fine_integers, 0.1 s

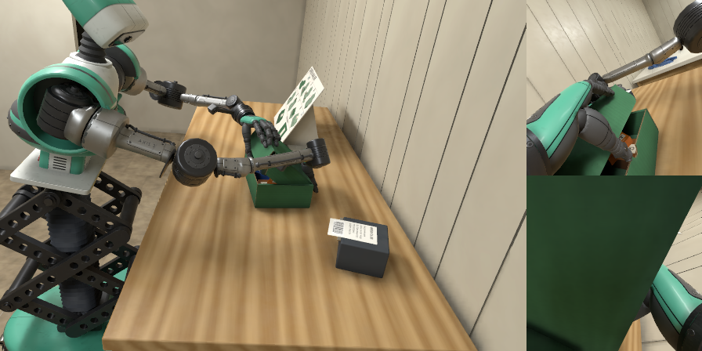R 702 -17 52, 31 31 -90, -11 95 29, 96, tips 11 -12 123, 21 105 125, 4 107 125, -12 107 122, -28 105 102. L 530 -23 137, 14 -66 -74, -36 66 -66, 96, tips 12 12 123, 22 -104 125, 16 -117 121, -13 -108 122, -28 -104 102. Base. Camera 357 -1090 589, 16 88 -44, 99 -14 9
70182,-1692,5173,-822,27726,4445,9600,1136,-1182,12280,2060,10458,12457,386,10668,12539,-1244,10658,12202,-2836,10476,10200,53000,-2266,13747,6229,-28550,11401,9600,1164,1199,12264,2198,-10436,12474,1643,-11682,12111,-1259,-10792,12172,-2803,-10404,10240,0,0,0

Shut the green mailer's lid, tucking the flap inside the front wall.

70041,-1612,4917,-904,27706,4473,9600,1574,-1207,12300,2416,10765,12351,384,10667,12542,-1241,10582,12197,-2807,10423,10243,54485,-2317,12192,8244,-28954,8832,9600,839,1258,12208,2115,-10494,12453,346,-10359,12573,-1257,-10723,12194,-2812,-10425,10197,8,8,-2
